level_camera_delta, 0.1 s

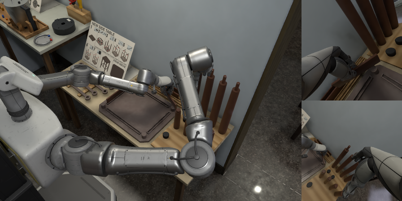R 202 766 810, 0 100 0, 43 0 90, 104, tips 9 -10 133, 25 112 135, 7 113 135, -11 113 131. L 97 1104 1064, 13 98 12, -89 17 -43, 2, tips 17 -41 135, 26 -59 136, 6 -60 135, -12 -60 131. Base. Camera 1218, 0 74 67, 100 0 0

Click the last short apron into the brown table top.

R500500500 L488496473500528504498t503474489i496515493m500506497r500504499 B500500500
